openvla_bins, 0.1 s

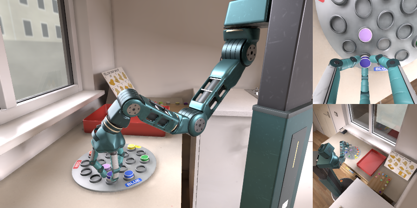R -142 219 623, 1 96 28, 100 -1 0, 25, tips 0 -20 152, 19 11 152, -17 10 152. Base. Camera 1239, -1 -96 -27

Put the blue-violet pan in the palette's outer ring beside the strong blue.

129 130 128 128 128 128 17 128 128 128 128 128 128 128 128 128 128 128 128
